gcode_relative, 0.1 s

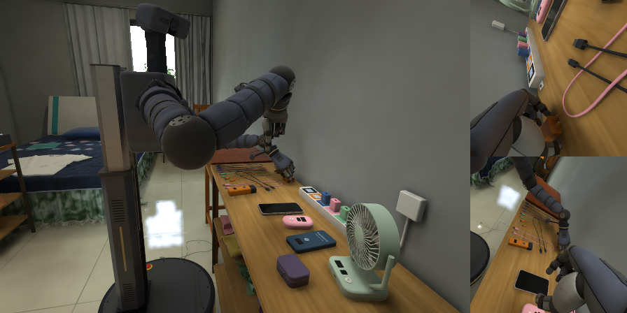R 395 -268 273, 0 0 -100, 29 96 0, 23, tips 15 21 125, 15 73 126, 6 44 74, -10 40 66, -22 39 59. L 637 63 19, 50 8 -86, -16 99 0, 27, tips 15 -18 124, 15 -76 125, 6 -43 74, -10 -40 66, -21 -39 59. Base. Camera 139 -950 442, 21 94 -28, 98 -21 3

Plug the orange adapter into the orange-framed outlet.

T1 G91 G1 X0.0 Y0.0 Z0.0 A0.0 B0.0 C0.0 S28.1
T2 G91 G1 X0.0 Y0.0 Z0.0 A0.0 B0.0 C0.0 S19.5
